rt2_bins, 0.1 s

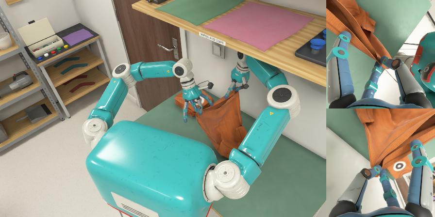R 568 -138 1079, 6 21 -98, 27 94 22, 0, tips 0 -7 126, 75 0 122, 0 4 127, -76 0 122. L 367 -33 1073, -19 -37 -91, -41 -82 41, 0, tips 0 9 126, 75 0 121, 0 -4 127, -75 0 122. Base. Camera -388 -381 1895, 60 42 -68, 46 -88 -14

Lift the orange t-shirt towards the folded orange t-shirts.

0 131 134 125 131 126 124 255 128 128 128 128 128 128 128 128 128 128 128 128 131 134 124 127 128 126 255 128 128 128 128 128 128 128 128 128 128 128 128 128 128 128
